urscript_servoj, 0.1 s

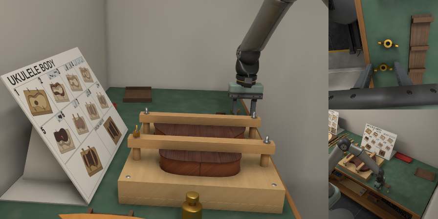R joints 28 36 -28 109 24 41 20, 355 -372 18, -1 0 -100, 100 0 -1, 47. Torso joints 505. Base. Camera 543 750 398, 7 -95 -31, -100 -8 1
servoj([0.4835, 0.6314, -0.4862, 1.9083, 0.4237, 0.7099, 0.3507])
rq_move(146)
set_torso([0.505])
set_base([0.000, 0.000, 0.0000])

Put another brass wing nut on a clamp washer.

servoj([0.4827, 0.6305, -0.4869, 1.9078, 0.4230, 0.7114, 0.3519])
rq_move(233)
